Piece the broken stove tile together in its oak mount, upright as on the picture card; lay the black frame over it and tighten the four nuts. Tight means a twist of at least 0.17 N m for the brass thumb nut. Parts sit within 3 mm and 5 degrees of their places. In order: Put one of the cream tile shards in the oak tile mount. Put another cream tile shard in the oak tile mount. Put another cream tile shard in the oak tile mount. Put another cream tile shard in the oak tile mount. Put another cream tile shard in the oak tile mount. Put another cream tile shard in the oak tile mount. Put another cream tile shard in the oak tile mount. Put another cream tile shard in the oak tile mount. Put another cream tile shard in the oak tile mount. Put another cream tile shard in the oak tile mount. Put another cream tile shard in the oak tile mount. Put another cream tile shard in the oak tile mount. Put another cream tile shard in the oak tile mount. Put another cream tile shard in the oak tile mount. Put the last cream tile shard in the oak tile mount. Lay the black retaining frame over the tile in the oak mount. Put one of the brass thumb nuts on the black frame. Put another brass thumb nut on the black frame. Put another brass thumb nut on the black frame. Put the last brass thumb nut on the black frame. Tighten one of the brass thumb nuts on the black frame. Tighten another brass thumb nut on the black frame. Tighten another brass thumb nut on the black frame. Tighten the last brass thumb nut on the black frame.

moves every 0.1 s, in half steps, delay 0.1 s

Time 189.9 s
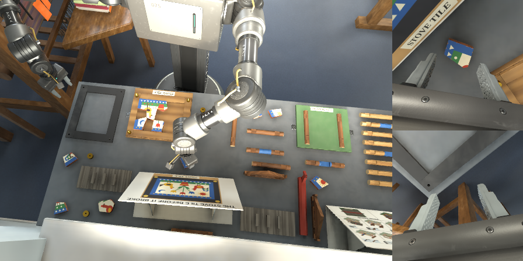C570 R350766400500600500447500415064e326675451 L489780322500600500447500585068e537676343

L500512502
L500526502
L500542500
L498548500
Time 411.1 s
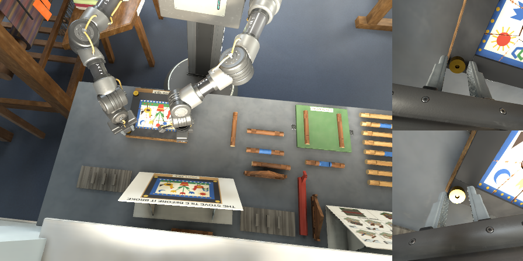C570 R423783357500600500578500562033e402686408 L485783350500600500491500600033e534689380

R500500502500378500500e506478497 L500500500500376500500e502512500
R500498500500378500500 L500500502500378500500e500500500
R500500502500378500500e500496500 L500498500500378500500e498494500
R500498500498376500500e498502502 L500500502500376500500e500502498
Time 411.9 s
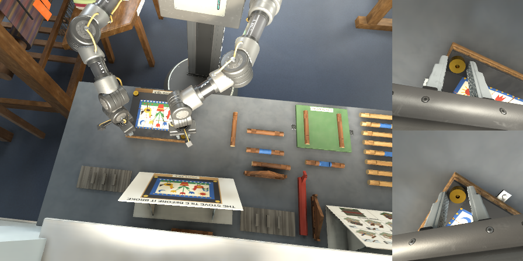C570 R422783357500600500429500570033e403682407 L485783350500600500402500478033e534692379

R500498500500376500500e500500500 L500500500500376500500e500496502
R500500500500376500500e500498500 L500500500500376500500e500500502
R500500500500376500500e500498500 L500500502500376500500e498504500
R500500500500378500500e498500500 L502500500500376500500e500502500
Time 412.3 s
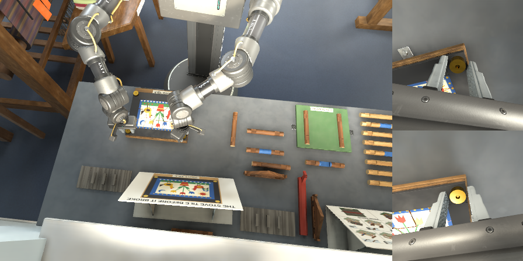C570 R422783357500600500400500494033e403682407 L485783350500600500452500412033e534692379

R500498500500378500500e498502502 L502500500500376500500e498500500
R500500500500376500500e498500500 L500498500500376500500e498498502
R500500500500392500485e498504500 L500498500500390502484
R500500500500470500500 L500500500500468502500e502494498
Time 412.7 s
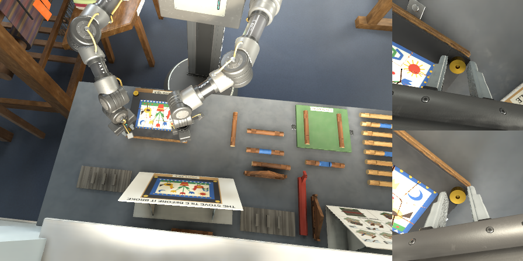C570 R422783357500600500438500421033e403682407 L486783350500600500534500406033e534692379

R502500500500556500500 L500502500500556500500
R500500500500608500500 L500500500500610498500
R500502502500618500500 L500500500500620500500
R500502502500622500500 L500500500500624500500
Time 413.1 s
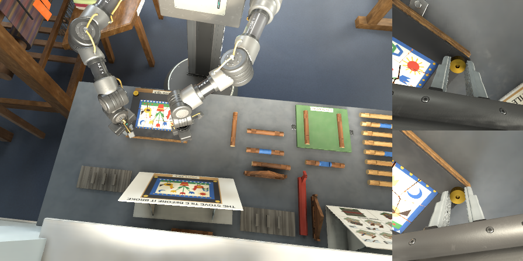C570 R422783357500600500428500431024e402685407 L485783350500600500520500402024e534689380

R500502502500622500492 L500500500500624500500
R502502502500624500500 L500500500500622498500
R502502502500622500500e496514502 L500500500498620500500e496488500
R502502502500622500500e498500500 L500500500498622500500e500498502
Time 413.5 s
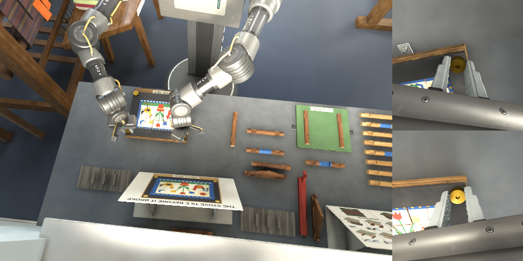C570 R422783356500600500400500507024e401690408 L485783350500600500440500420024e532685380

R502502502500622500500e500500502 L500500500500622500500e502504500
R502502502500620498500e500500498 L500500500500622500500e502502498
R502502502500622498500e500500500 L500500500500622500500e502502500
R502502502500622498500 L500500500500622500500e498498500
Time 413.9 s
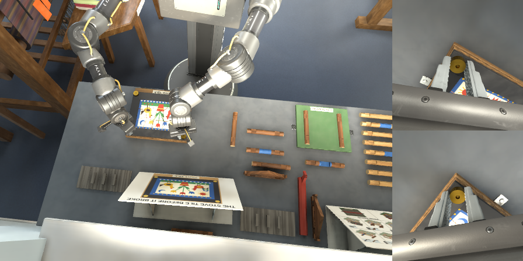C570 R422783357500600500437500578024e400691409 L485783350500600500400500490024e532685380

R502502500500620500500e502502498 L500500500500622500500e498500500
R502502500500620500500 L500500500500622500500e500502500
R502502500500612500500e502500500 L500500500500614500500e500504498
R502502500500574498500 L500500500500576500500
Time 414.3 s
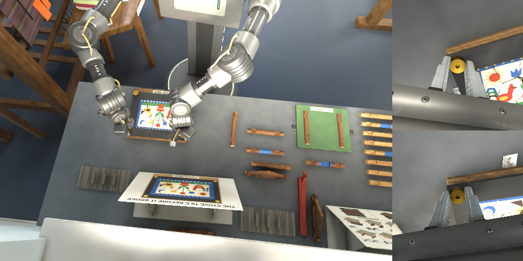C570 R422783357500600500515500599024e400691409 L485783350500600500426500568024e532685380

R502502500500532500500 L500500500500532500500
hold
R502502500500500500500
hold
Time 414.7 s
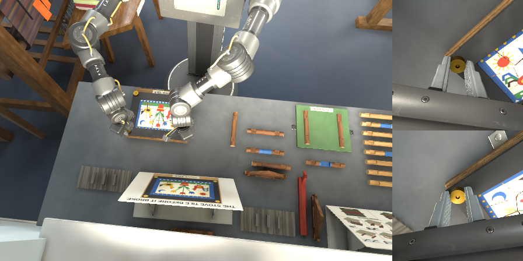C570 R422783357499600500547500588024e400691409 L485783350500600500453500588024e532685380

R502502500500512498490 L500500500500512500490
R502502500500536498500e500498500 L500500500500536500500e500502498
R502502500500558500500 L500500500500556500500
R502502500500566500500e502498500 L500500500500562500500e500498498
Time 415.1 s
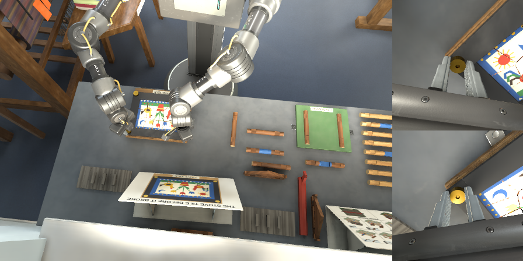C570 R422783357500600500556500583024e400691409 L485783350500600500462500592024e532684380

R502502500500568500500e502494498 L500500500500564500500
R502502500500568500500 L500500500500562500500e502506498
R502502500500570500500 L500500500500564500500
R502502500500570500500e502500498 L500500500500564500500
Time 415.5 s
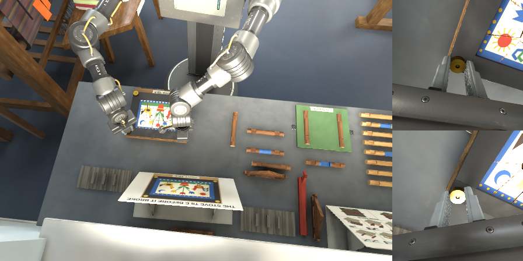C570 R422783357500600500587500550024e400690408 L485783350500600500504500600024e532684380

R500500500500488500500e500498502 L500500500500490500500
R500500500500462500500
hold
hold
